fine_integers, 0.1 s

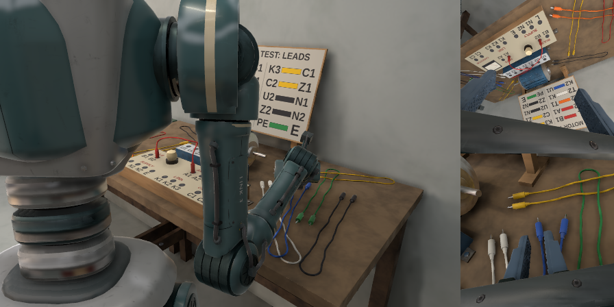R 410 -403 52, 82 -9 -57, -11 -99 1, 20. L 421 182 401, 32 -42 -85, 95 19 26, 110. Base. Camera -429 -255 456, 93 4 -37, 4 -100 0
40962,-40317,5229,27341,-1429,14262,2012,42051,18163,40120,17105,19517,-1451,11000,0,0,0

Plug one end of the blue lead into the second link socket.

41320,-40400,5165,27376,-1455,14271,2012,42048,18168,40098,17105,19521,-1452,11000,5,10,0
